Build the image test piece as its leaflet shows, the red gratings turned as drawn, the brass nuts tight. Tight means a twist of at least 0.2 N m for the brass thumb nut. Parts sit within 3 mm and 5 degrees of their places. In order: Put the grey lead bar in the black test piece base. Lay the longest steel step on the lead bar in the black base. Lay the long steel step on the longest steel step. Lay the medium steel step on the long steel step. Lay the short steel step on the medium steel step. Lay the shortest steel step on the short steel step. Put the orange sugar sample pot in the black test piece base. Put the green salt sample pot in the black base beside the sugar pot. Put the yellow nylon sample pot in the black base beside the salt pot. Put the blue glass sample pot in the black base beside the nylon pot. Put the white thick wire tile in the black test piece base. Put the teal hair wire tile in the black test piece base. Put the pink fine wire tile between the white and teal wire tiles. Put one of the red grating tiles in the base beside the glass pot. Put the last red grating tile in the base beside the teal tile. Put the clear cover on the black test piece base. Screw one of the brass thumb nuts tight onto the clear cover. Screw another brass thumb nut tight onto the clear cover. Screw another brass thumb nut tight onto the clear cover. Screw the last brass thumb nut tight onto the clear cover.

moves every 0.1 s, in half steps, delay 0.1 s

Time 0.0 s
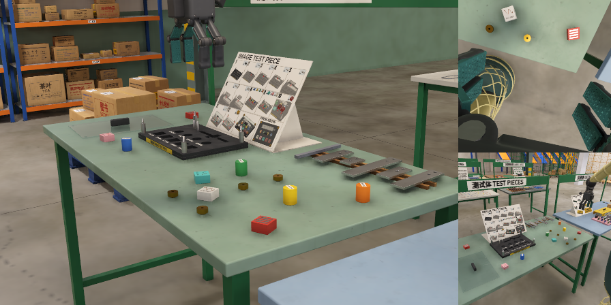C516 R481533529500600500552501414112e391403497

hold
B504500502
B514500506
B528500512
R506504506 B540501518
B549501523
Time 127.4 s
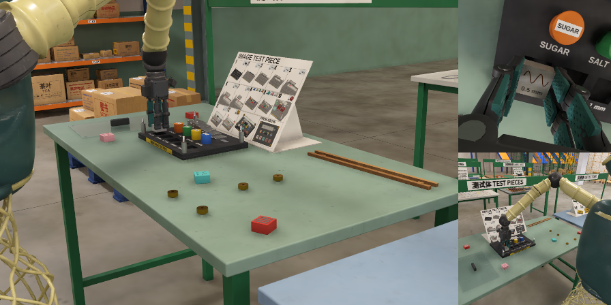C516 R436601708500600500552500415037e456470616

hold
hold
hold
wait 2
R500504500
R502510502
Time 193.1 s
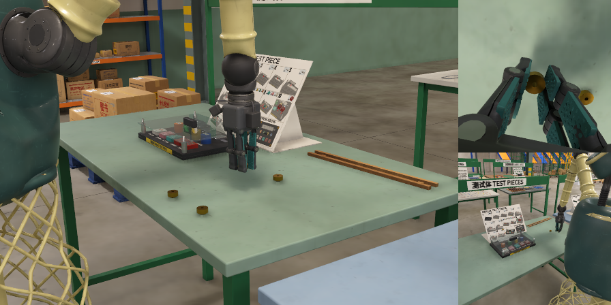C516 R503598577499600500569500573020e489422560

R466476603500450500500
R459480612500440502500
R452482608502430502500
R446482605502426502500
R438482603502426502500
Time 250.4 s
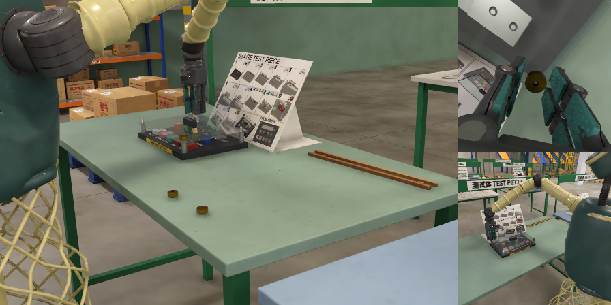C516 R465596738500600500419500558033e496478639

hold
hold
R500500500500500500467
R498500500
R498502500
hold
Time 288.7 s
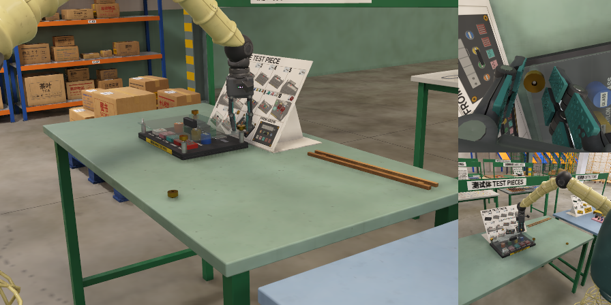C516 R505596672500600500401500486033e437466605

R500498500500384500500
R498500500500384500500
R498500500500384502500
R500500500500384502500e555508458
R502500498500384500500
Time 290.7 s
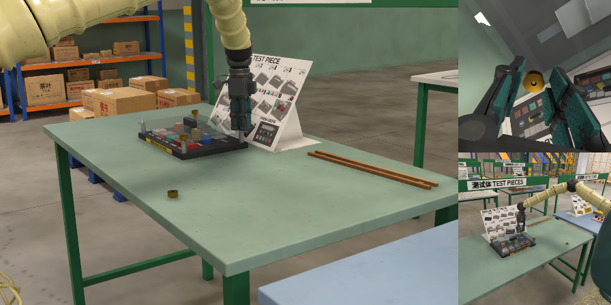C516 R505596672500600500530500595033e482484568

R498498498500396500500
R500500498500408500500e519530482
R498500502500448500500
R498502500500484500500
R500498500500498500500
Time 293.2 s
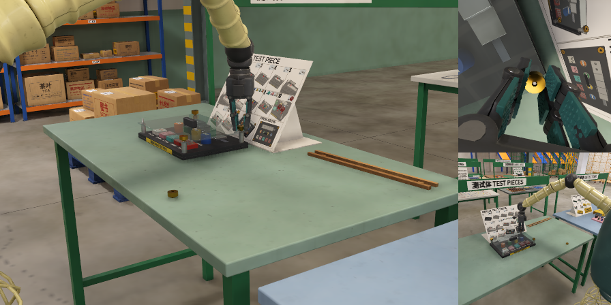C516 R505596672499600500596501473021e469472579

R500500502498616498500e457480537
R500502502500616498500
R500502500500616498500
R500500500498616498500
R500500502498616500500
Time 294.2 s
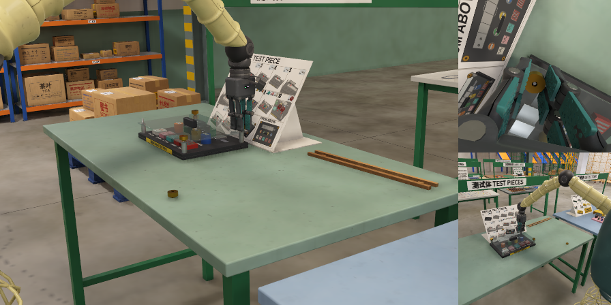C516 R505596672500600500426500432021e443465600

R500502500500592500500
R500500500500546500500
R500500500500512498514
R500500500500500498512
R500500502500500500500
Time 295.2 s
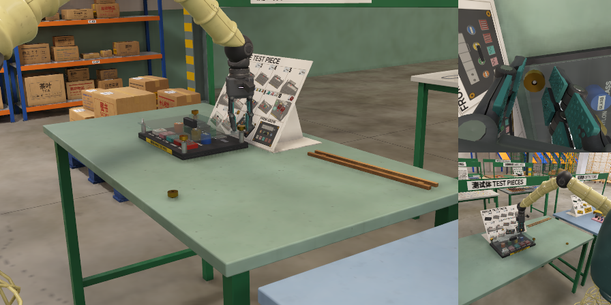C516 R505596672500600500402500479033e438466603

R500500500500384500500
R500498500500384500500e555502458
R500500500500384500500
R500500500500384500500
R500500500500382500500
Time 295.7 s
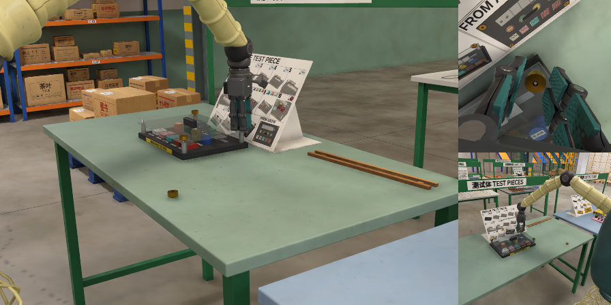C516 R505596672500600500476500403033e452466593

R498500500500382500500e553516460
R498500500498384500500
R500500498500384500500
R500500500500382502500
R500498500500384502500e545528462
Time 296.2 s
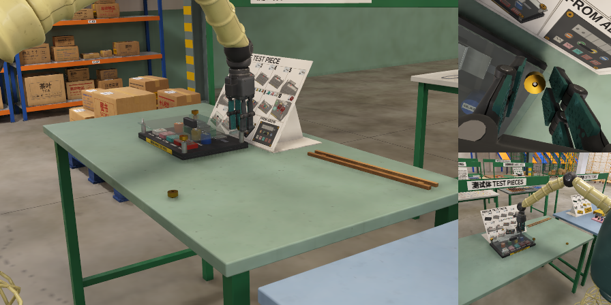C516 R505596672501600500578500437033e465469583

R500500500500386500500
R500500500500388500500
R498500500500390500500e536530469
R498500500500390500500
R500500500500390500500
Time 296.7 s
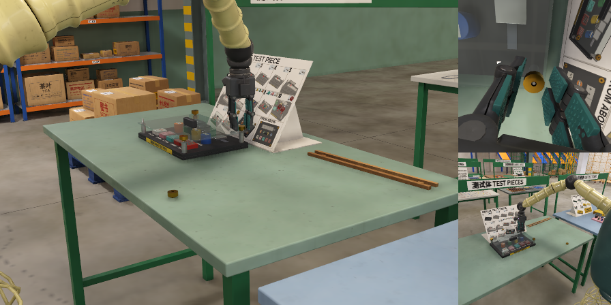C516 R505596672500600500592500540033e475477574

R498500500500392500500
R498500500500392500500e528532476
R500500500500394500500
R500502500500396502467e524536478
R500500500500430502500e521530480
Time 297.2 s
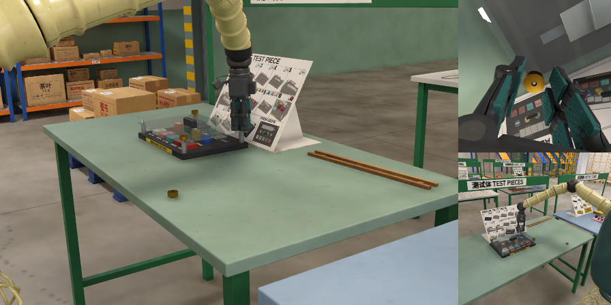C516 R505596672500600500522500598033e482485567

R498502500500474500500
hold
hold
R498500500500536500500
R498500500500580500500e489482509
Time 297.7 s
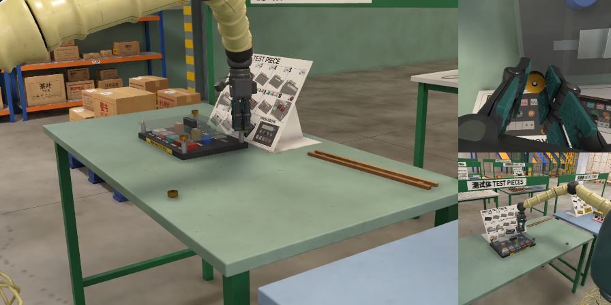C516 R505596672500600500481500598021e485489565

R498500500500602500500
R498500500500604500500
R498500502500606500500e478474522
R498500502500606500500
R500500502500608498500e476474522
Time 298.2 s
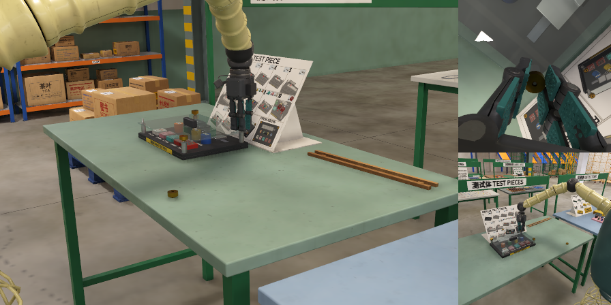C516 R505596672500600500565500576020e480482569

R500500502498608498500
R500500502500610500500
R500500502500610500500
R500500502500610500500
R500500502500610498500e464476531
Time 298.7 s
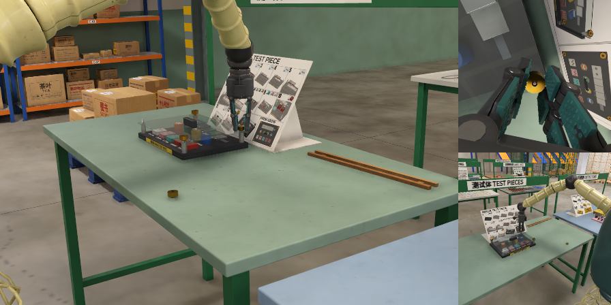C516 R505596672500600500598500482020e473475576

R500500502498612498500
R500500502498610500500
R500500502500610500500
R500500502500610498500
R500500502500612498500e455486538
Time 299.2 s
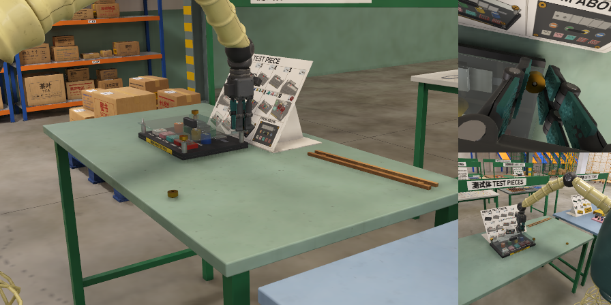C516 R505596672499600500533500405020e462469585

R500500502498612498500
R500500500498612498500
R500500500500610498500
R500500500500612498500e455496538
R500500502500614500500
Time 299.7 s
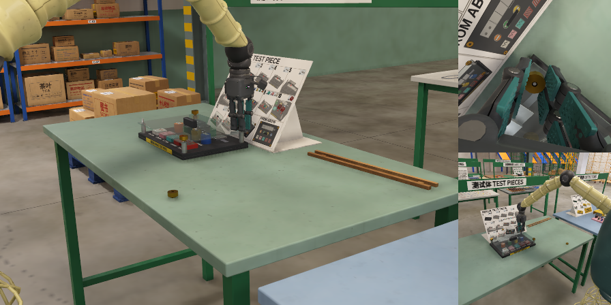C516 R505596672500600500434500425021e449466595

R500500502500590500500
R500500502500544498500
hold
R500500500500502500500
hold
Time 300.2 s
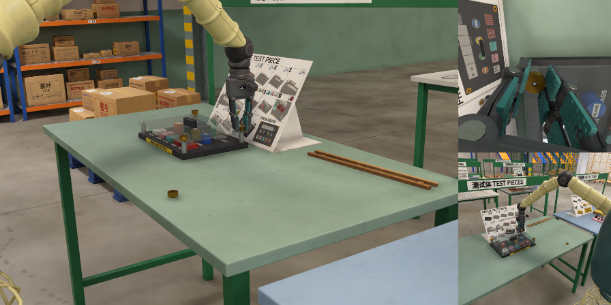C516 R505597672500600500403500477021e442466601

R500500500500510500500
R500500500500528500500
R500500502500530500500
hold
hold
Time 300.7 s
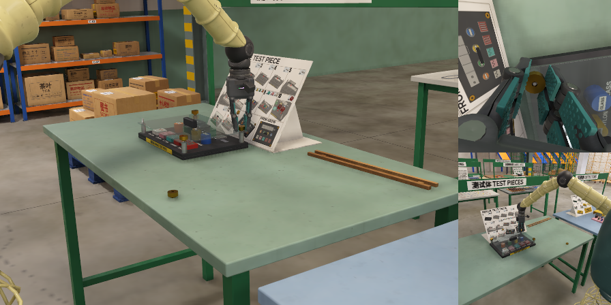C516 R505597672500600500401500490021e440466602

R500500500500502500500
hold
hold
R500500500500520500500
R500500500500536498500
R498500502500528498500
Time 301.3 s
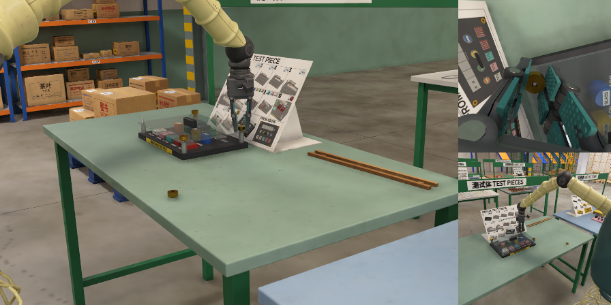C516 R505597672499600500400499503021e439466603

hold
hold
R500500500500522500500
R500500500500538500500
R500500500500528500500
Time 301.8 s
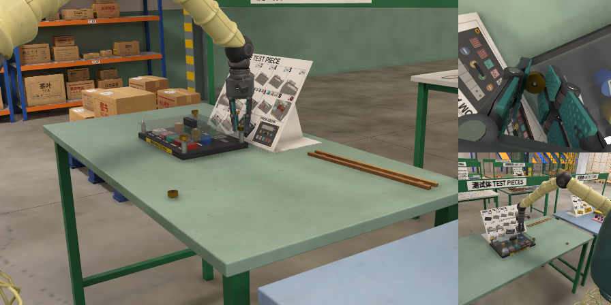C516 R505597672500600500401500516021e437467605

hold
hold
R500500502500504500515
hold
hold
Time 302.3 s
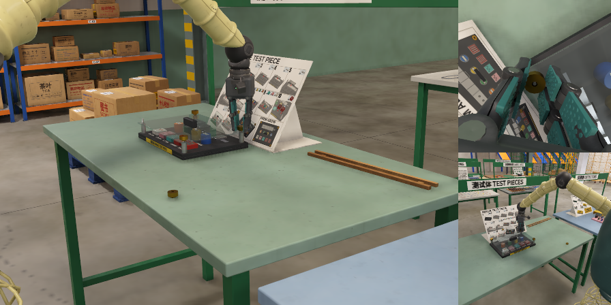C516 R505596672500600500404500527028e435467606

hold
hold
hold
R498482498
R495464492500498500500
R485458463500486500500e496444468
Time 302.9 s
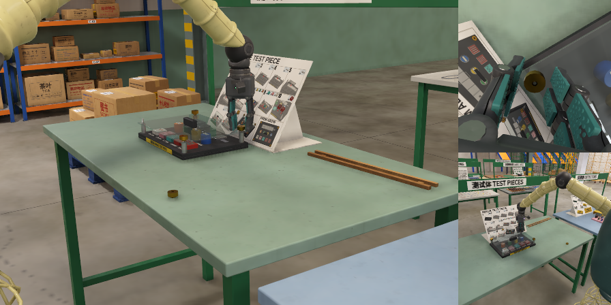C516 R505595672500600499404500528037e435466606

R470466430500470500507
R462482405500454500500
R458498393500440500500
R453506389500430502500
R455508389498424502500e536442417
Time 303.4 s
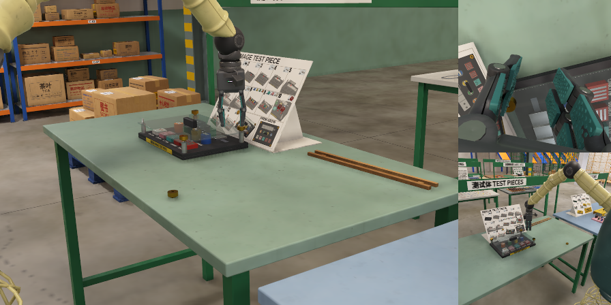C516 R497589652501600500400501495044e435447593

R455508389498420500500e539450415
R453508391498418500500e539456413
R453508391498416502500e537464415
R455510391498414502500e536470417
R455510391498414500500e534472417
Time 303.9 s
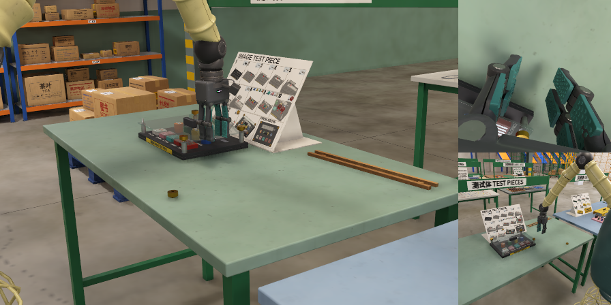C516 R484591622500600501432501427044e444433569

R456510393498416500500
R455510389498418502500
R455508391498424502500
R455510391498428500500
R455512391498432500500
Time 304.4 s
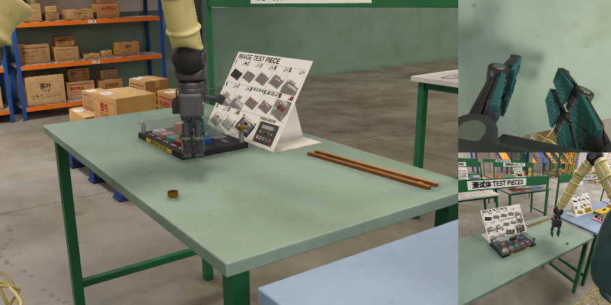C516 R472594592500600501505501400044e452427548

R454516393498440500500e503488466
R458522405498454500500
R475530442498474500500
R490532479
R498522496
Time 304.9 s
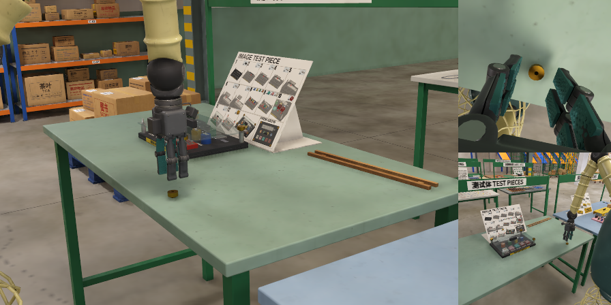C516 R461600567500600501552501414044e452425544

hold
hold
hold
R498508500
R498516500
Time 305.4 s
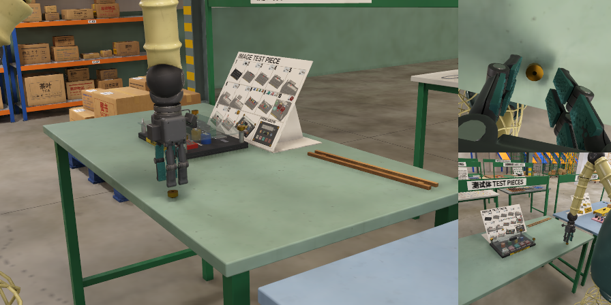C516 R461602566500600500552500414044e452427547

R500526498
R500532498
R498530500
R498520502
hold
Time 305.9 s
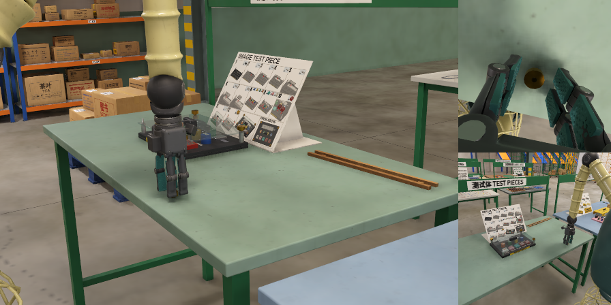C516 R461610566500600500552500414044e453432557

R500500500
R500500500500500500460
R500500500500500500460
R500500500500500500460
R500500500500500500470
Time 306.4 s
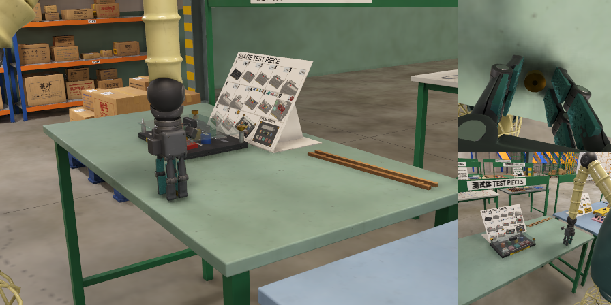C516 R461611566500600500551500414030e453433559

hold
hold
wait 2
R498498500
R498486500
R500470500
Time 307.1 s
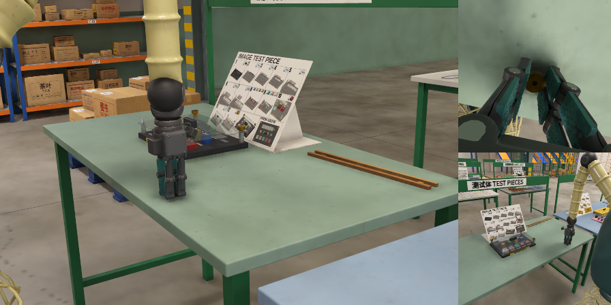C516 R461611566500600500551500414020e453433559

R500450500
R498440500
R498460498
hold
hold
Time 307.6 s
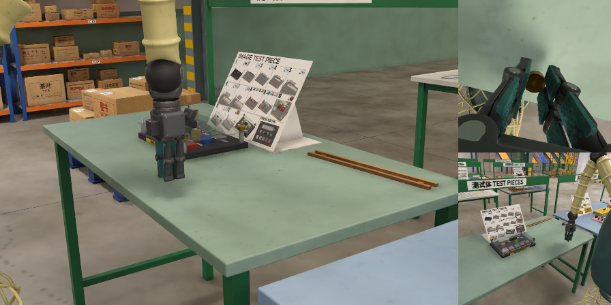C516 R461599565500600500552500414020e451424544

hold
R495488514500492500500
R491478533500480500500e498492480
R481478568500462500500e503498488
R472484599500444500500e512510499
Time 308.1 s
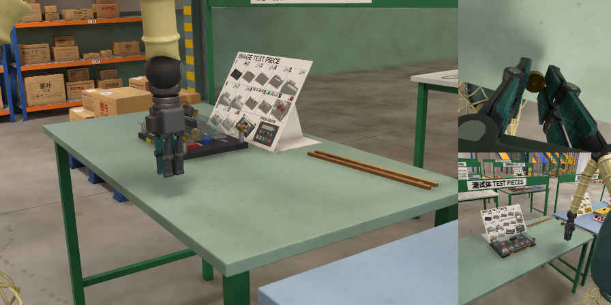C516 R460597569500600500558500418020e451423542

R469488615500432500500e523522508
R467488619500422502500
R467490617502416502500
R467492617502412502500
R467492617502408502500e550556520
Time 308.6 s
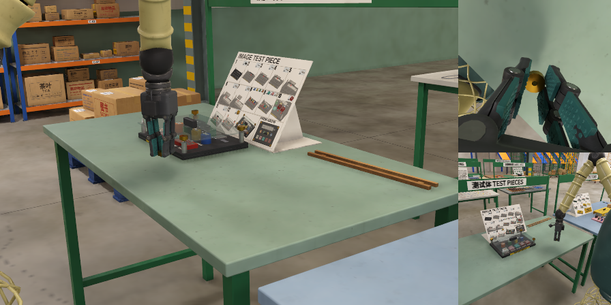C516 R452593599500600499596499472020e457430544

R467492615502406502500e548560524
R469492611502406502500e541562531
R468492607502406502500e533562538
R468492609502406500500e528562544
R468494609502406500500
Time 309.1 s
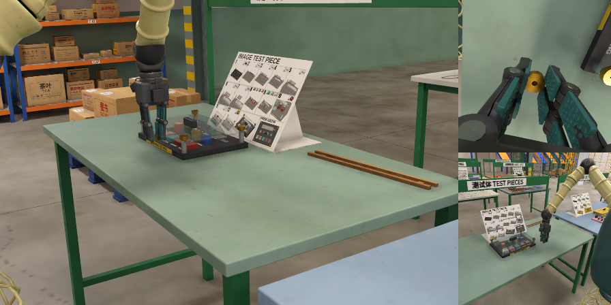C516 R443591630500600499582501557020e468446553

R468494609502406502500
R468492609502406502500e511564557
R469492611502406500500e505566562
R469494611502408500500e495564567
R467494615502408502500e485562569
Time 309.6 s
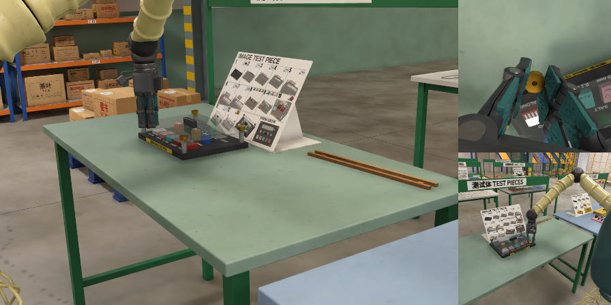C516 R435588660500600499505501600020e472464569

R465492617502410502500e476562574
R465492619502416500500e468562577
R465492619504422500500e460558577
R467496617504430500500e454560578
R468502607502440498500e449558572
